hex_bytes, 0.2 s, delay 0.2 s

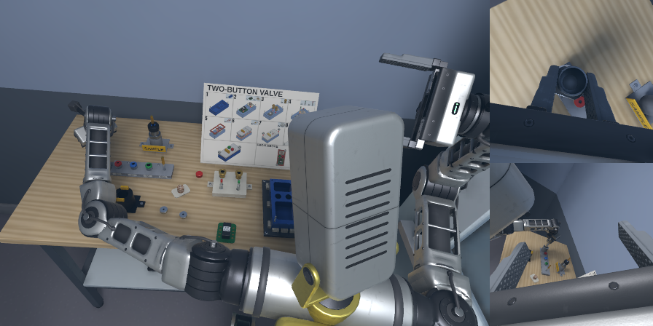R 239 259 410, -96 2 29, 18 -74 65, 110. L -442 708 726, -41 82 39, 69 0 72, 31. Base. Camera 856, 6 73 68, 100 -8 0

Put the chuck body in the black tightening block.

8008008008008008000006DC81473C74B7E18DDCE6800800800
